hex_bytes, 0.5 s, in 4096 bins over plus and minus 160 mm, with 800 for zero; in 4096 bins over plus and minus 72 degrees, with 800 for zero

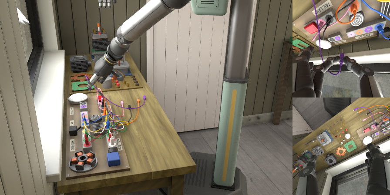R -188 232 1641, 0 100 0, -24 0 -97, 126, tips 0 -75 145, 23 74 147, 0 74 147, -23 74 147. L -245 521 1246, -59 79 19, -28 2 -96, 5, tips 0 13 144, 23 -78 145, 0 -9 146, -23 -83 143. Base. Camera 686, 0 43 90, 100 1 0

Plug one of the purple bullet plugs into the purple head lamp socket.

7FA7FD8038008008000008008008008008008008008008008008008008066BDBB869B6ED679FFF800800800800800800800800800800800800800800800
